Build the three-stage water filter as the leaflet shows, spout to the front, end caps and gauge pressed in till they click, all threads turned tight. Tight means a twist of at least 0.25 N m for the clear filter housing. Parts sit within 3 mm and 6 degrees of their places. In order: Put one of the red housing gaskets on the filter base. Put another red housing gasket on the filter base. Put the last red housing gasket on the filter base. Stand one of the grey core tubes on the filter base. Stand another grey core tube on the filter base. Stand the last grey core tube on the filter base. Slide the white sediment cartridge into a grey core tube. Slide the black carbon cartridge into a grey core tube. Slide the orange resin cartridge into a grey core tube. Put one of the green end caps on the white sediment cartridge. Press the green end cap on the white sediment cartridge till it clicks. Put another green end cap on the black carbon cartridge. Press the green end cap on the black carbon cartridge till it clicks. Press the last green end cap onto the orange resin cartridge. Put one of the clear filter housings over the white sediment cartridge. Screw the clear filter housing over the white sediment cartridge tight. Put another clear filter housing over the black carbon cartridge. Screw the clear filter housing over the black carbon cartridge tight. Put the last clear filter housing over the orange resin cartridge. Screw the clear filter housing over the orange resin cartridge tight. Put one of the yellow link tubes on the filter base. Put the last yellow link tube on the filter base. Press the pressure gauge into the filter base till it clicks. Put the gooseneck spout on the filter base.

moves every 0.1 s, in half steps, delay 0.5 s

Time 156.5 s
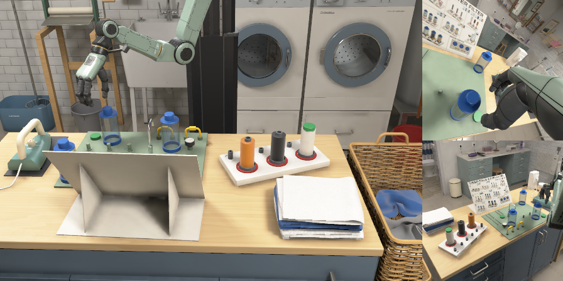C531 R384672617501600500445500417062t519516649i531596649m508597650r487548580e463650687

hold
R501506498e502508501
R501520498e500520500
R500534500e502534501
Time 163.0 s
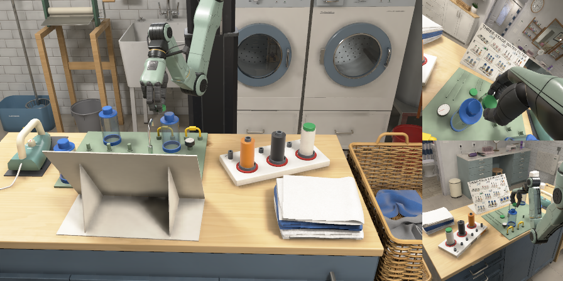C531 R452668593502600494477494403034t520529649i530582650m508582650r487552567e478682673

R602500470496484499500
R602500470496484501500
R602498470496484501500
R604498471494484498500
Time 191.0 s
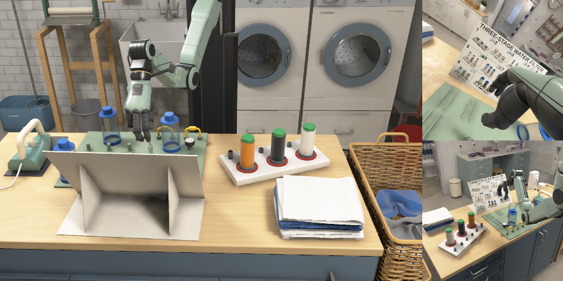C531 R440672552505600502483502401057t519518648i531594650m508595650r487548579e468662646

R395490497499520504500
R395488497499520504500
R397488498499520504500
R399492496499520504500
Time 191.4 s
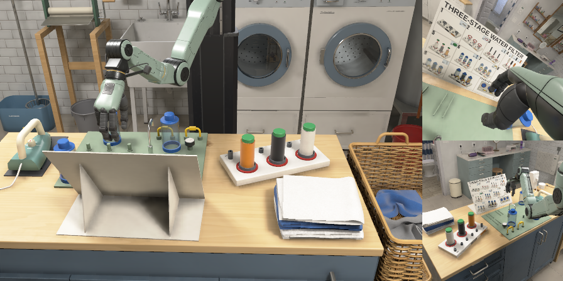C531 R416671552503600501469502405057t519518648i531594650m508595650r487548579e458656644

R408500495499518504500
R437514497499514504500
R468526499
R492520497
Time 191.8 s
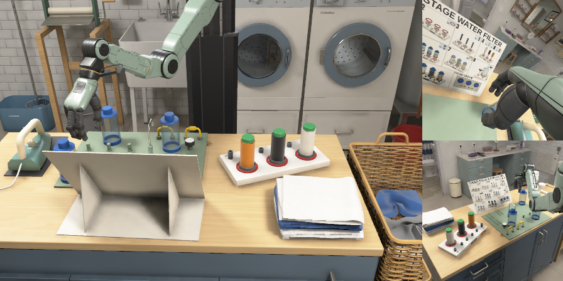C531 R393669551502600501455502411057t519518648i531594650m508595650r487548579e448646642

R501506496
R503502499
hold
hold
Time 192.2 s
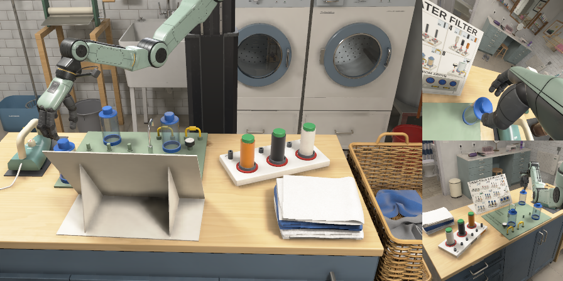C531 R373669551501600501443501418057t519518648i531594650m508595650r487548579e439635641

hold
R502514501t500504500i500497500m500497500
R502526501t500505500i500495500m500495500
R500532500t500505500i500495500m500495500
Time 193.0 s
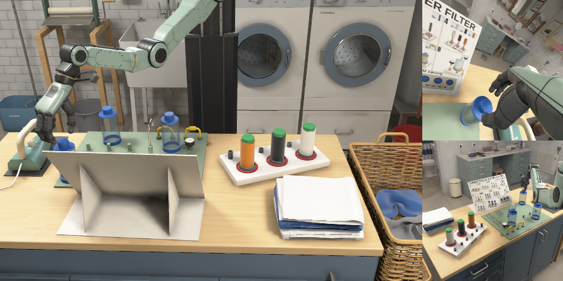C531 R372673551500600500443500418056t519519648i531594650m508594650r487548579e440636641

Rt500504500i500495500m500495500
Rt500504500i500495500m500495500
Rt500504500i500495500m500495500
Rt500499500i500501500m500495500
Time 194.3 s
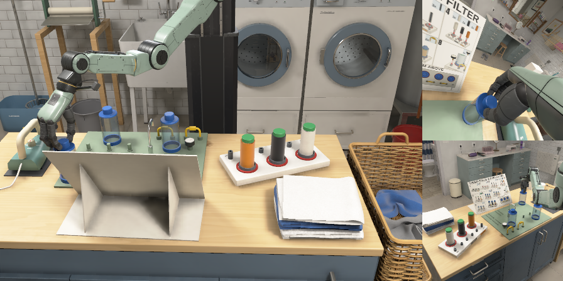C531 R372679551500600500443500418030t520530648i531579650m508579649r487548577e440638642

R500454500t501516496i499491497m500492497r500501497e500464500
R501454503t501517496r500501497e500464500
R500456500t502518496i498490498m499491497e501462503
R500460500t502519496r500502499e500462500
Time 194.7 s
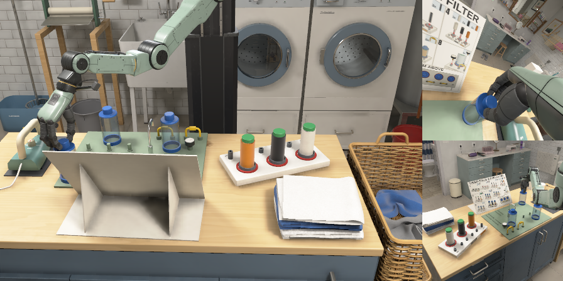C531 R372679551500600500443500418030t520530648i531579650m508579650r487548573e440638642

R500464500r500502499e500464500
R500464500t502519495i499490497e502466501
R500464500e502466501
R500464500e502466501
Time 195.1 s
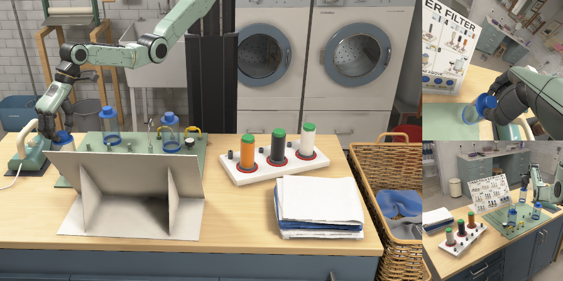C531 R372670551500600500443500418029t519530648i531578650m509579650r487550569e440631642

R500464500e502466501
R502464501e502466501
R502466501e502466501
R500464500e502466501
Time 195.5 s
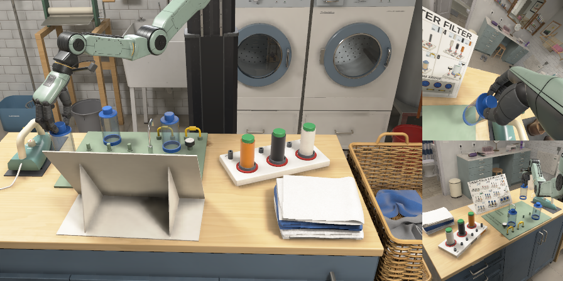C531 R372662551500600500443500418029t519530649i531579650m508579650r487552567e440623642

R500466500e500468500
R500468500e502468501
R500468500e501468503
R500466500e502468501
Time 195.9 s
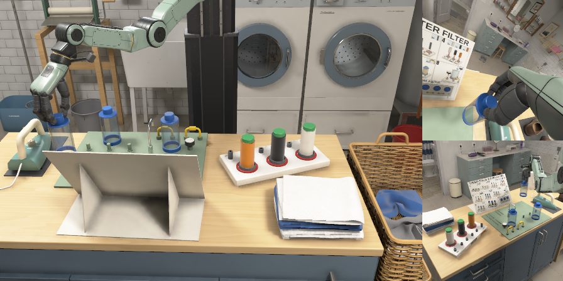C531 R372654551500600500443500418029t519530649i531579650m508579650r487552567e440615642

R502468501e502470501
R502472501e501470503
R500480500e503470503
R500490500e503482503
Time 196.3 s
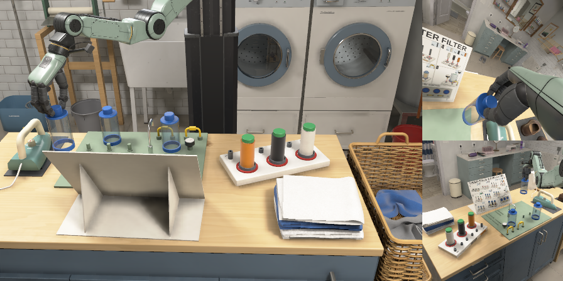C531 R372647551500600500443500418029t519530649i531579650m508579650r487552567e440608642

R501498503500502500500
hold
hold
R501496498
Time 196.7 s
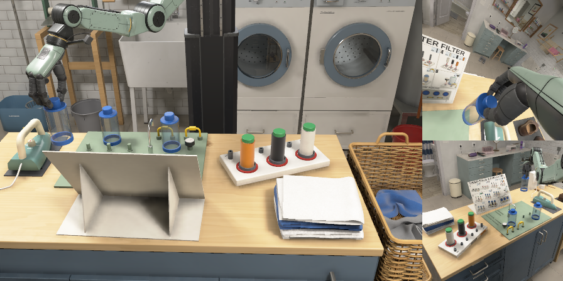C531 R372640551500600500443500418029t519530649i531579650m508579650r487552567e440601642

R506496500500496500500
R532496501500488500500
R561496500498480499500
R587494499497472501500
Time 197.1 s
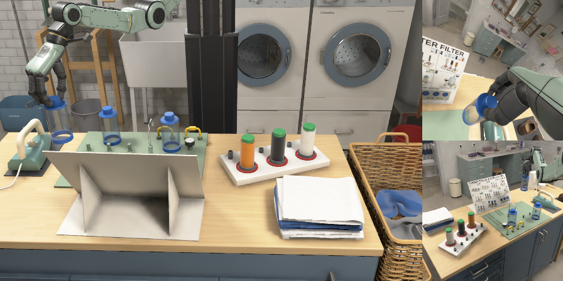C531 R372640551500600500442500419029t519530649i531579650m508579650r487552567e441599642

R602494500500468500500
R611494499500464500500
R610496500500462500500
R610496500501462498500
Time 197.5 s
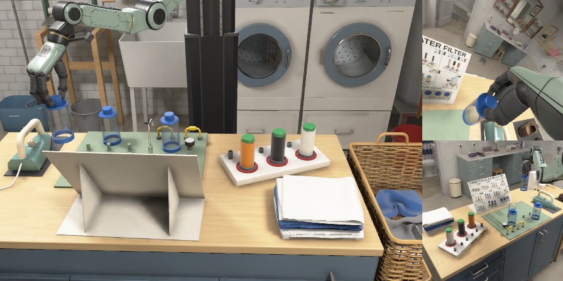C531 R375639551500600500445500416029t519530649i531579650m508579650r487552567e442601643

R610496500501464498500
R612496501501462498500
R611498503501462498500
R609496502501462498500
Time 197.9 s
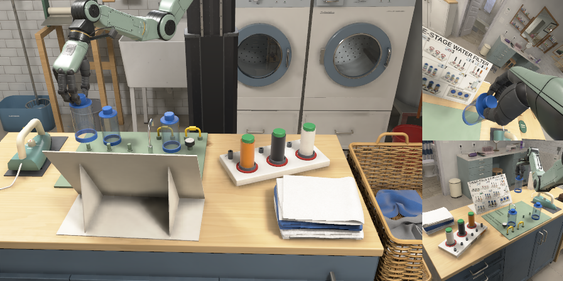C531 R396638550499600498466498406029t519530649i531579650m508579650r487552567e450612645

R611496503501462498500
R611496503501462498500
R611498503500462500500
R611498503500462500500
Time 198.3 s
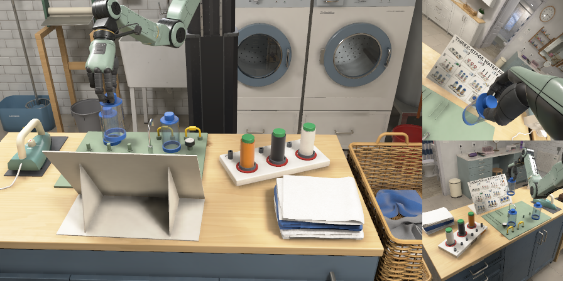C531 R420638550499600498494498400029t519530649i531579650m508579650r487552567e459619647

R611498503501462498500
R611498505501462498500
R611498505501462498500
R611498505500462500500
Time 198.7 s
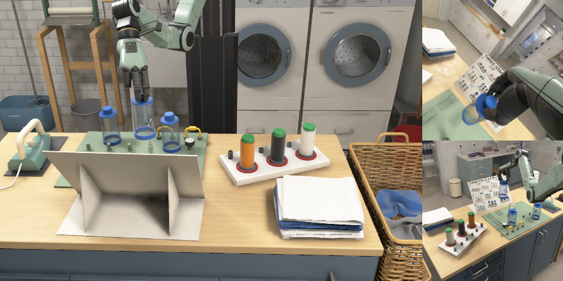C531 R444637551499600497522498403029t519530649i531579650m508579650r487552567e467624647

R612500507500462500500
R610500507501464498500
R610500507501462498500
R609500509498462499500
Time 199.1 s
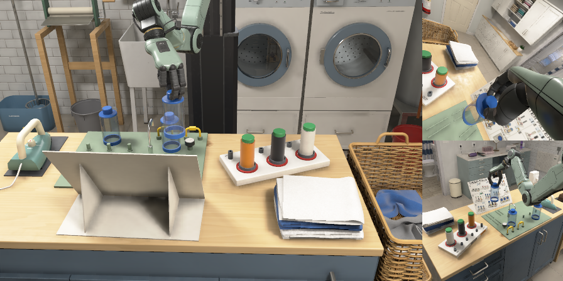C531 R468637552499600497549498413029t519530649i531579650m508579650r487552567e475626646

R607500510498462499500
R607500510501462498500
R606500512501464498500
R605500514500464500500
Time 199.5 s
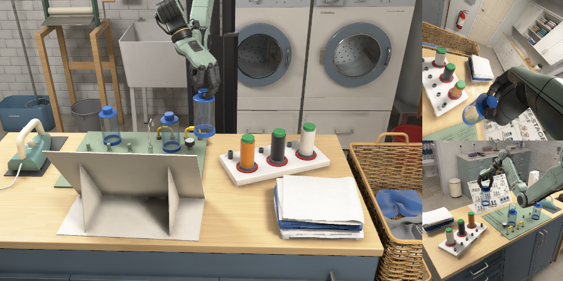C531 R493637553500600497572498430029t519530649i531579650m508579650r487552567e484626644

R604498517500462500500
R602496519500462500500
R598496522502464501500
R597496526502464501500
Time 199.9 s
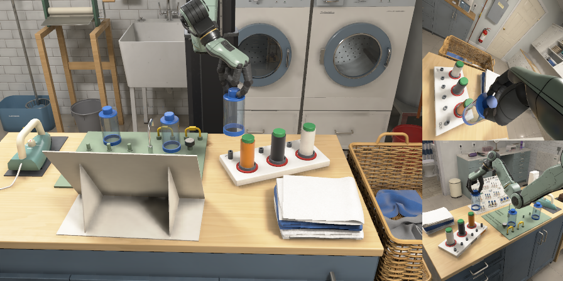C531 R517638555501600496589498454029t519530649i531579650m508579650r487552567e493624640

R596494527502462501500
R593494531503462499500
R591494532503464499500
R589500531504466501500
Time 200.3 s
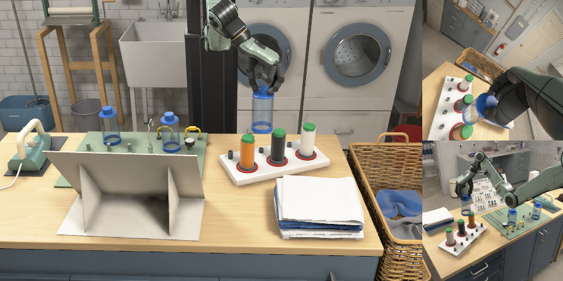C531 R540638558501600496598499481029t519530649i531579650m508579650r487552567e503621637

R580504530504468501500
R560512523503476499500
R536518513501486498500
R513512505501494498500
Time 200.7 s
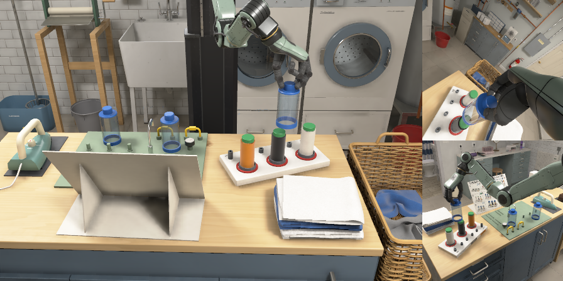C531 R561637565501600498599500510029t519530649i531579650m508579650r487552567e515616634

Rt503518496i498489497
hold
hold
hold
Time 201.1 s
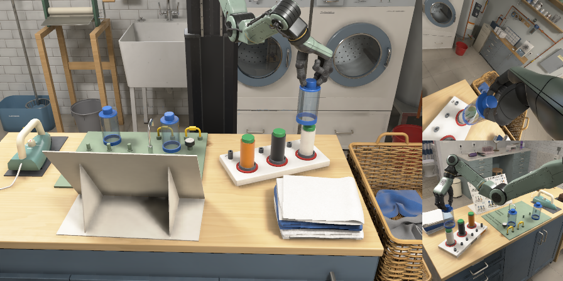C531 R578638571500600501594500533029t519530649i531579650m508579650r487552567e525610632

R502510501
R500522500499500502500
R500530500
R501532498
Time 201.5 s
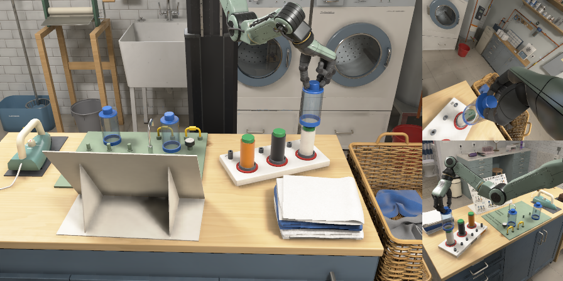C531 R580640571500600501593499536029t520530649i531579650m508578650r487552567e526610632

R500538500
R500544500498500499500
R499558502
R499566502
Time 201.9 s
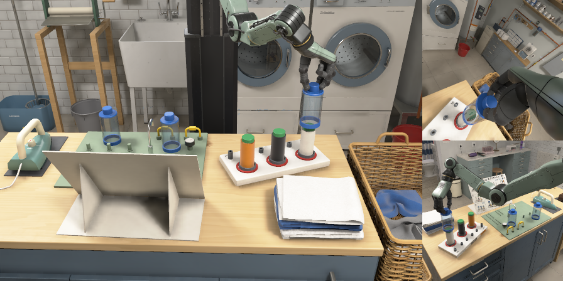C531 R580643572500600501593500536029t520530649i531579650m508578650r487552567e526611633

R500562500
R500550500t501519495m500492497
R500538500
R499528502
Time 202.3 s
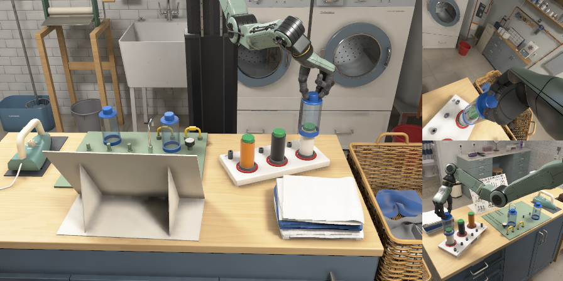C531 R580651571500600501593500536029t520530649i531579650m508578650r487552567e526613634

R499514502
hold
hold
hold
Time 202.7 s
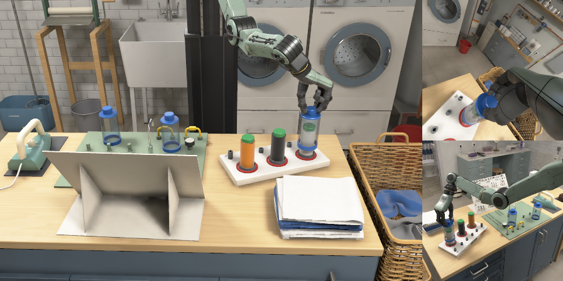C531 R580665571500600501593500536029t520530649i531579650m508578650r487552567e525615636

hold
hold
hold
R500500500
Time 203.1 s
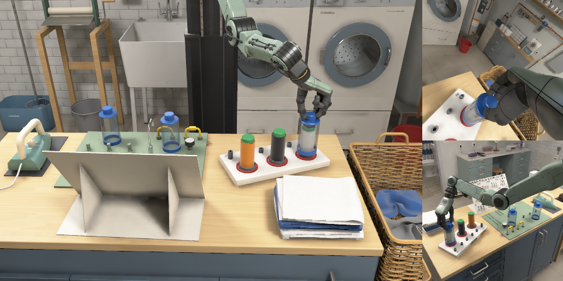C531 R580669572500600501593500536029t520530649i531579650m508578650r487552567e525616636

R500502500
R500502500
R500502500
R500502500
R500502500
R500502500
R500502500
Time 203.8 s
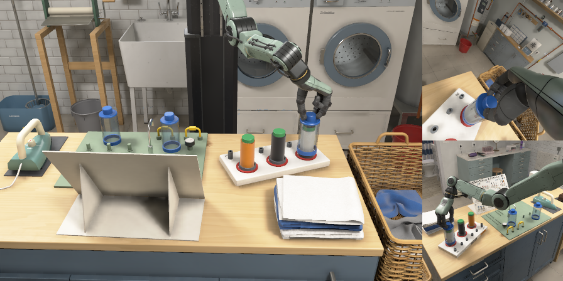C531 R580669572500600500593500536029t520530649i531579650m508578650r487552567e525616636

hold
hold
hold
hold
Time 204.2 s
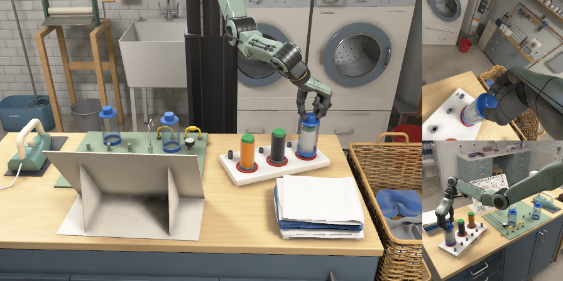C531 R580670572500600501593500536029t520530649i531579650m508578650r487552567e525616636

hold
R501500498500526500500t501517496i499490497m500493498
R501500498499554502500t501516496
R500500500499568502500t500515496m500494498
R500500500500572500500i498491497
R500500500500576500500t501514497
R500500500498574499500i498492498
R500500500498572499500
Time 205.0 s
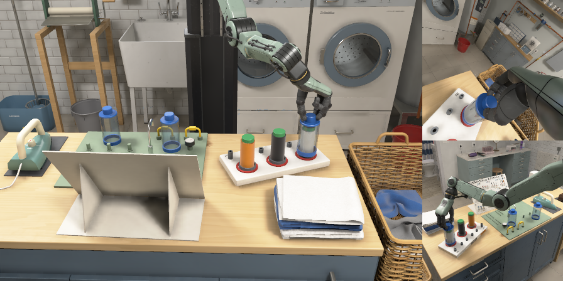C531 R580670571500600501596500528029t520530649i531579650m508578650r487552567e524618638

R500500500499572502500m500495498
R500500500499570502500
R500500500499570502500
R500500500499570502500
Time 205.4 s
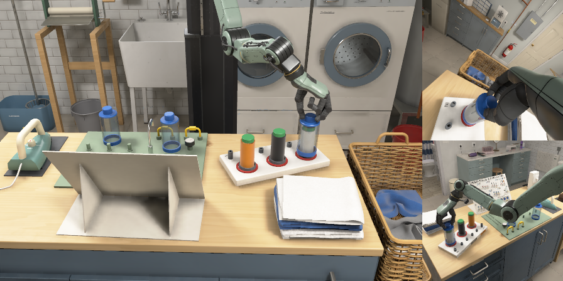C531 R580670571499600501597501474030t519529649i531578650m508578650r487552567e521631652

R500500500499568502500
R499500502499568502500
R501500503499570502500
R502500501499570502500t503514497m499494498
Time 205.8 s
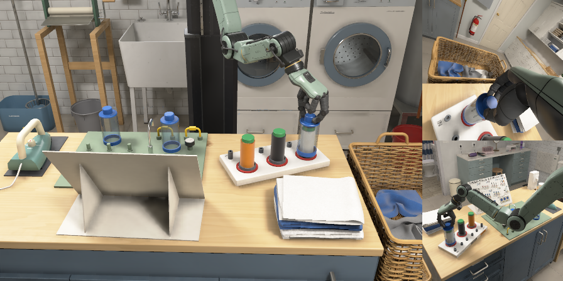C531 R580670571500600501569501428030t519529649i531578650m508578650r487552567e521638663

R502500501499570502500
R502500501499572502500
R502500501501576503500
R502500501502578501500
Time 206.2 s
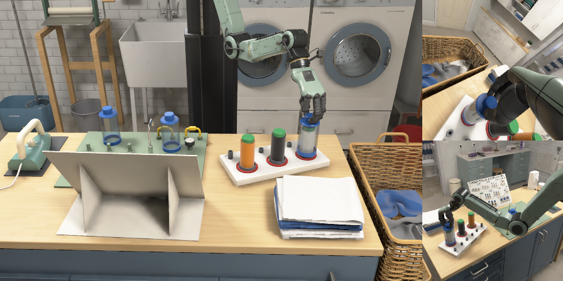C531 R580670571500600501523501403030t518530649i531578650m509579650r487552567e525639668

R502500501502576501500
R502500501501572503500t505514497
R502500501501568503500
R504500501502562501500
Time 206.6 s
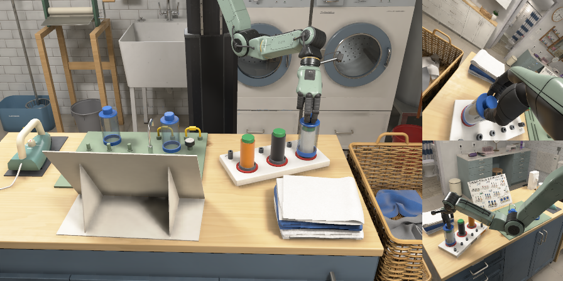C531 R580671571500600500469500405030t518529649i530578650m508579650r487552567e533635666

R504500499502554501500
R503500499504546501500
R503500499504542499500
R503500499503534499500
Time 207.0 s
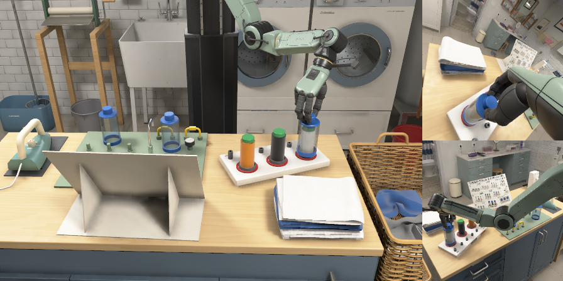C531 R580671571500600500422500437030t518530649i530578650m508579650r487552567e545625658

R503500499502518501500
hold
hold
Rt504511498i499493498m500495498
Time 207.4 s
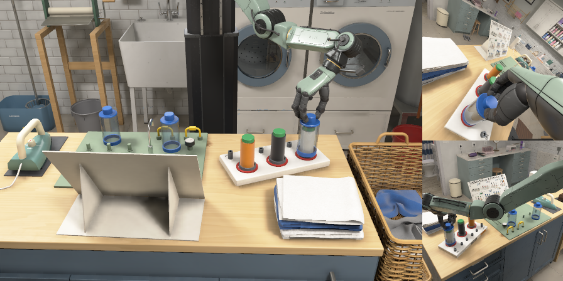C531 R580671571499600500403499474030t518530648i530578650m508579650r487552567e553611648

R503500499501496498500t501504499i500497499m500498499
R502500501t500499500i500501500m500501500
R500500500501496498500
R500502500501496498500t500499500
